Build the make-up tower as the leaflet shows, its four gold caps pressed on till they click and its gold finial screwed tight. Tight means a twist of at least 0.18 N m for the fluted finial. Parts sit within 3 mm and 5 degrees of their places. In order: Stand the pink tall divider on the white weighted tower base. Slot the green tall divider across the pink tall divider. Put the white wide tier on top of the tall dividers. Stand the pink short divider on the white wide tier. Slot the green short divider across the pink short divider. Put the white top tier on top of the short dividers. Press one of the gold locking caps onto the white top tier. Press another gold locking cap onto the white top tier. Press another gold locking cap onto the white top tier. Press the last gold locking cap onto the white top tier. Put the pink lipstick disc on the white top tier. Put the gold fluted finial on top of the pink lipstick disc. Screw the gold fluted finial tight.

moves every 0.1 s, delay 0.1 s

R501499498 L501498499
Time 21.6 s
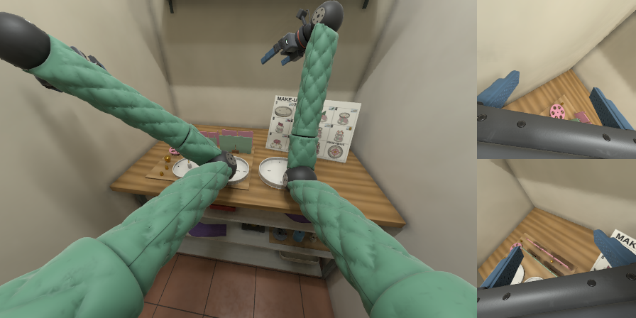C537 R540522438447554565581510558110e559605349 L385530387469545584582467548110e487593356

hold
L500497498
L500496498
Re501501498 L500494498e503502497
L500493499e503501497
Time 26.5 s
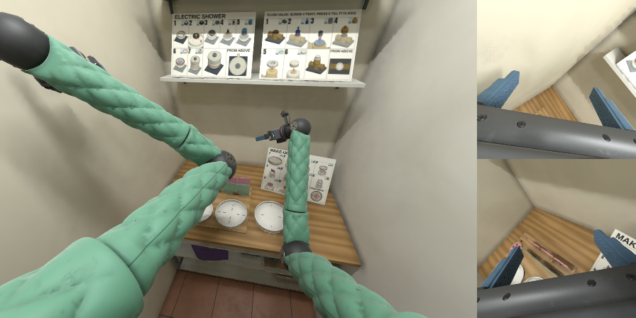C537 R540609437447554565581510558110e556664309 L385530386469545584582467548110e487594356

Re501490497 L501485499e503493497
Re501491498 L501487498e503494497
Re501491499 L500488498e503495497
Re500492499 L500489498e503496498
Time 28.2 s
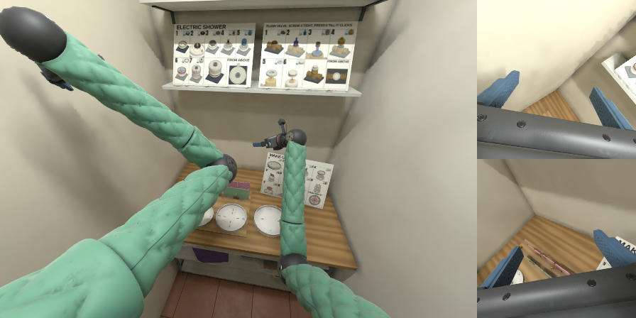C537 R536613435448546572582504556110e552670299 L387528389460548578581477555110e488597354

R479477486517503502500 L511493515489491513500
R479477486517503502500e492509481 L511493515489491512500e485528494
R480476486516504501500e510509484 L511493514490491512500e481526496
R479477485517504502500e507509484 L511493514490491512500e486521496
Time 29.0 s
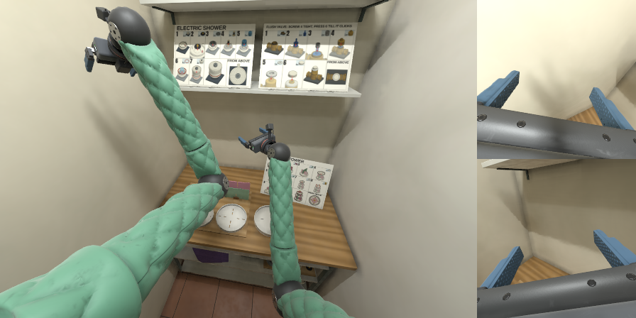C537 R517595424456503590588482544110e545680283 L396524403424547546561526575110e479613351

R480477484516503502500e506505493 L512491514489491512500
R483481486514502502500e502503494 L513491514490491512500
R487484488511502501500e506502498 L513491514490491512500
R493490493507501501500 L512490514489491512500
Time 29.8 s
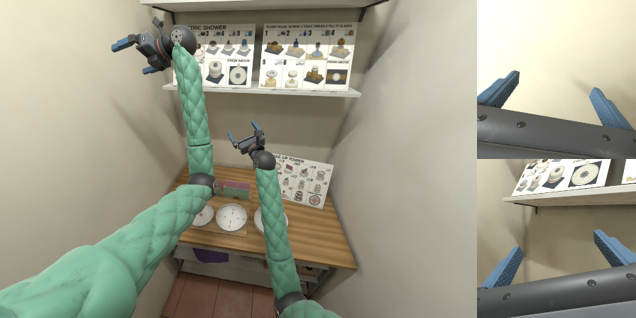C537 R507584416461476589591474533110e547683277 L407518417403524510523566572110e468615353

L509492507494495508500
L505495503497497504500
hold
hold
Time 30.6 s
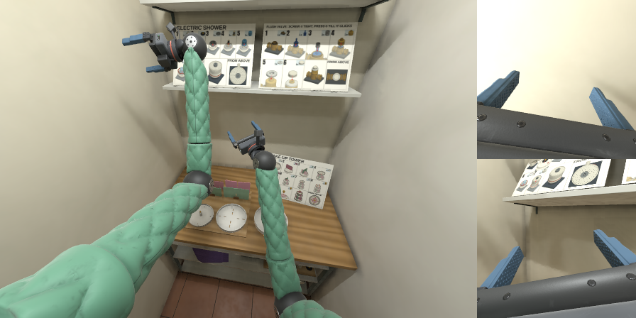C537 R507584416461476589591474533110e547683277 L411516421401513499509575566110e464614354

R502497497
hold
hold
hold
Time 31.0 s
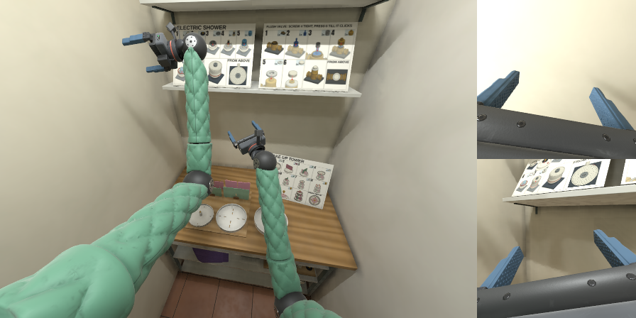C537 R507583416461476589591474533110e547683276 L411516421401513499509575566110e464614354

Re509498507
Re518498509
hold
Re512497507
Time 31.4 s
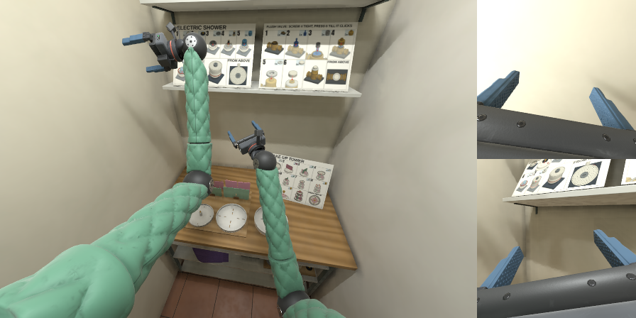C537 R507583416461476589591474533110e550683277 L411516421401513499509575566110e465614354

hold
hold
hold
B499498496
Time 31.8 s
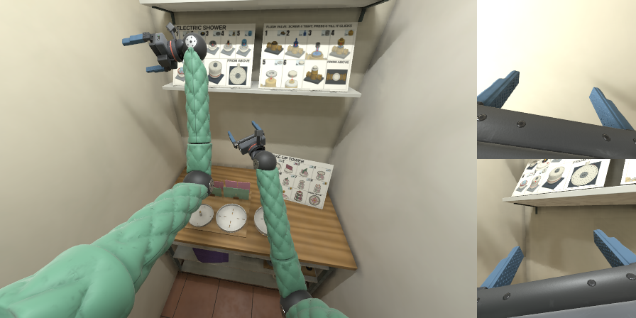C537 R507583416461476589591474533110e552683278 L411516421401513499509575566110e464614354

B495492484
B490483469
B485475454
B481470442
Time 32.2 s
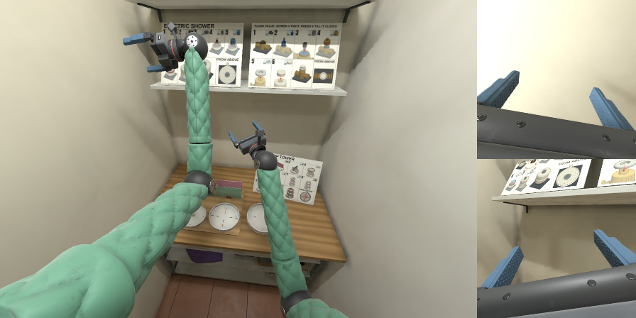C537 R509584415461477589591473533110e554683277 L412517420401514499510575566110e465614353

B478466434
B477464430
B478466434
B480469441
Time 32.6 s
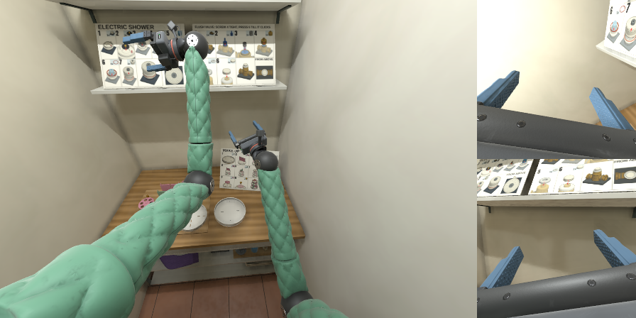C537 R507583415461476589591474533110e547683279 L412515420401512499509574566110e457614354

B485476454
B490483468
B496492485
hold
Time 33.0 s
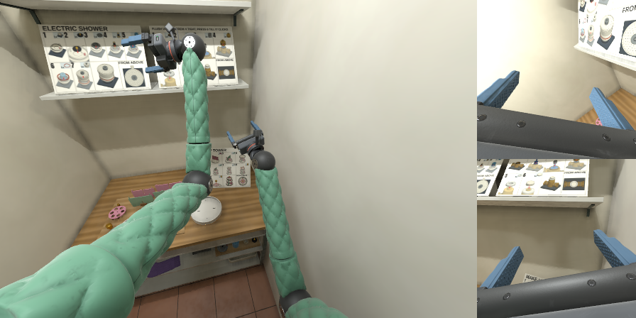C537 R505583417461476589591474533110e548683280 L409515422401513499509574566110e460615356

hold
hold
hold
hold
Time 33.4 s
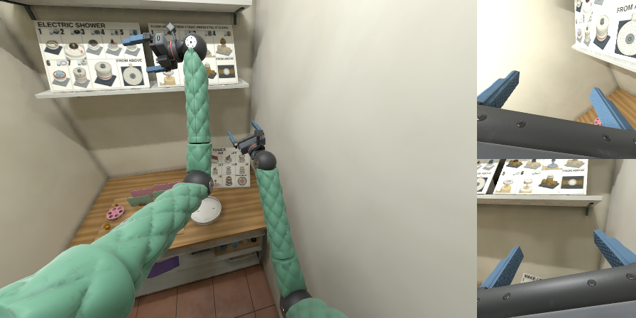C537 R507584416461476589591473533110e553683277 L411516421401513499509575566110e465614353

hold
hold
hold
hold
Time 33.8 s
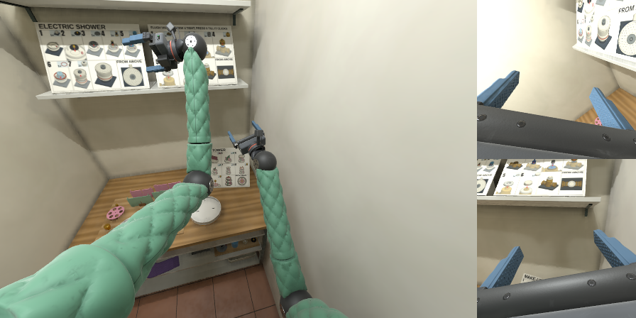C537 R507583416461476589591474533110e551683278 L411515421401513499509574566110e464614355

hold
R501498498
L501496496500500501500
L500494495499499503500
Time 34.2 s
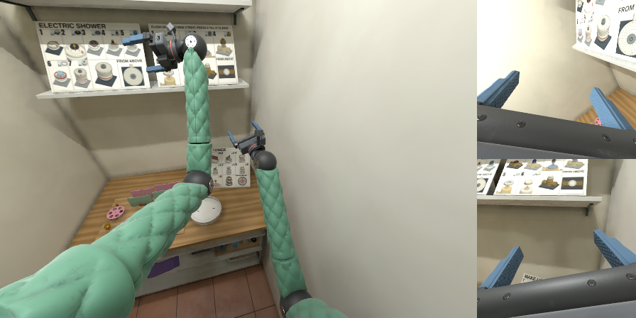C537 R507583416461476589591473533110e552683277 L411516421401513499509575566110e465614354

L499493494498498504500
L497493494498497505500
L496491494497497506500
L496490493496497507500e483503501
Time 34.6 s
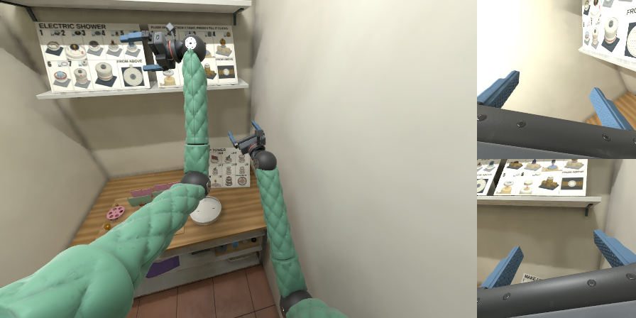C537 R507583416461476589591474533110e552683278 L409513420400506496502577564110e461615354

L496488492496496508500e480503501
L496487490495495510500e478504500
L497486490494494511500e477504500
L498485489493493511500e474504500
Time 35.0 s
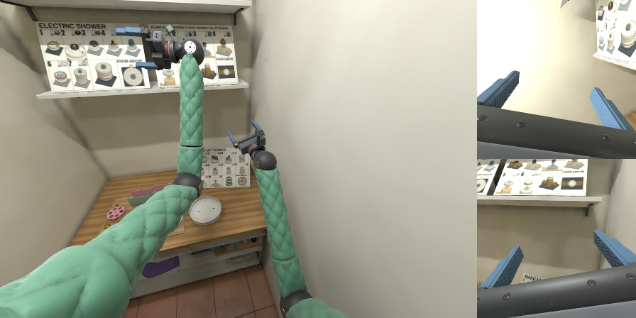C537 R507584416461476589591473533110e552683277 L407509417401493489488581558110e454618354

L499484489493492512500e472504499
L501483488493491514500e470505498
L503484489492491514500e469505497
L504485489491490515500e467505496
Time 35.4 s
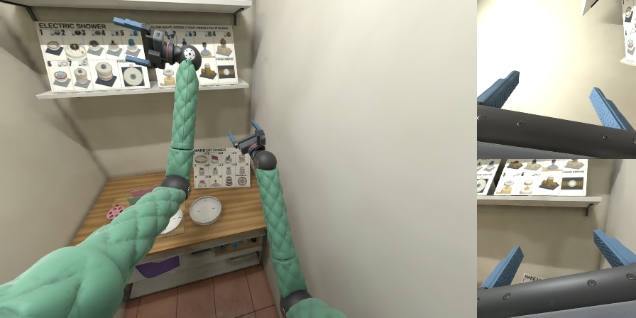C537 R507583416461476589591473533110e552682278 L407503413406473479466582546110e442620354

L507486489490489516500e464505494
L510487490490488517500e462505493
L512488491490486517500e461503493
L514491492490485517500e461502492
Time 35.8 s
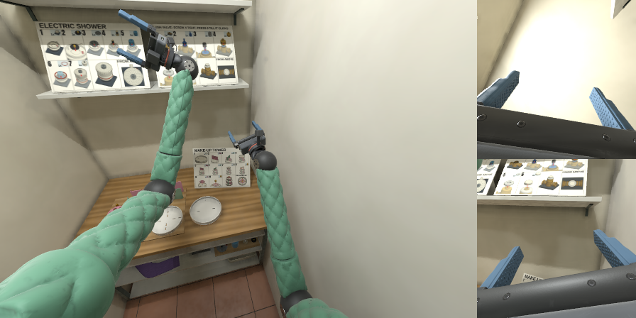C537 R507583416461476589591473533110e553683278 L410498409420448470441576527110e426623351

L517493494489485517500e460502490
L519497495489484518500e459501488
L521501497490483518500e459501486
L523505499490481519500e457499485
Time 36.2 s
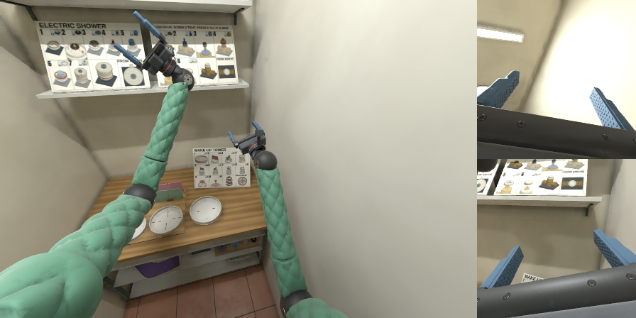C537 R507583416461476589591473533110e553683278 L418497407448423464418557496110e404625345

L524509500490480519500e457498484
L524514502491480519500e457497482
L523519504492480520500e459495481
L523524506492479520500e459494479
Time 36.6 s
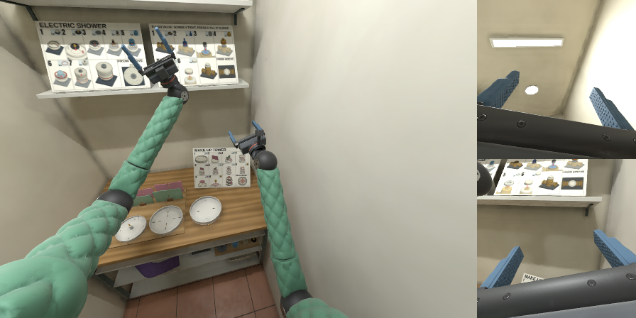C537 R508583416461476589591473533110e553683278 L427502408478409465412534468110e389624339

L522530507492479520500e459492479
L520535508493479520500e460492478
L517539509495479521500e462490478
L515543509496480521500e465488478
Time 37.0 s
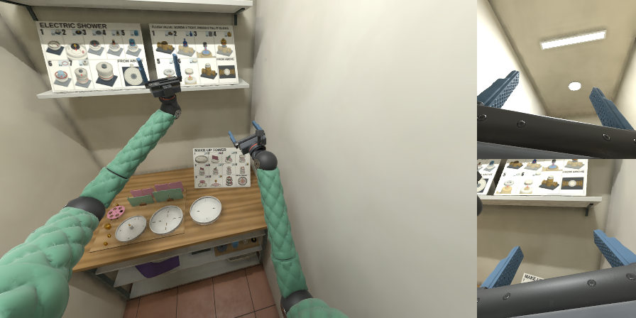C537 R508583416461476589591473533110e554683278 L436519413521405475423500436110e366621326

L511547509496480521500e466488476
L507549508497481520500e467487476
L504552506498482520500e469486477
L500554506499482521500e472486477
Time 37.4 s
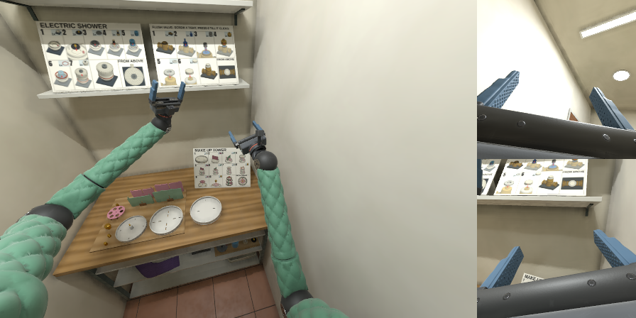C537 R508583416461476589591473533110e554683278 L439538417549414488445479419110e354617317

L496555505500483521500e474485477
L492555503500485520500e476484478
L489555501500486519500e477485477
L486553499501486519500e479484479
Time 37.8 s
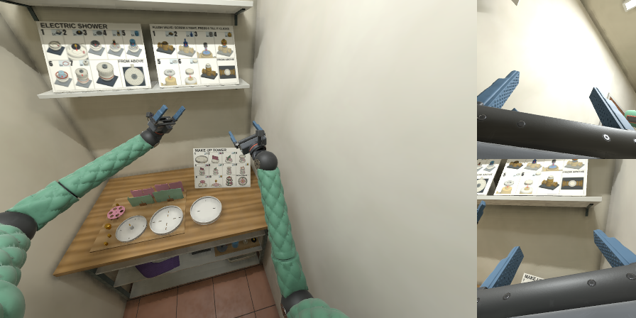C537 R508584416461476589591473533110e554683278 L436564420574433504475467409110e340610305

L484553498501487519500e481485480
L481553496501489519500e483485480
L479550494501490518500e485485482
L478544493501491517500e487486483
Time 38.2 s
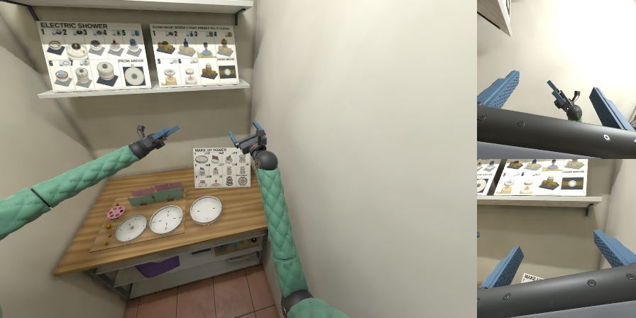C537 R508583416461476589591473533110e555683278 L428587419587455518501465406110e330603294

L478542491501492516500e489488485
L478540491501493515500e490489486
L478536491501494514500e492490488
L478532490501495513500e493491489
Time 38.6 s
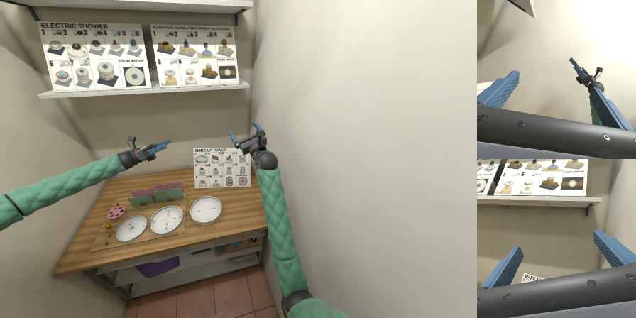C537 R509583417461476589591473533110e555683279 L418606416593475528520469407110e323595285

L481527490501496511500e495492492
L482525490501496510500e496494494
L484520491501497509500e497495495
L487517492501498507500e498497496
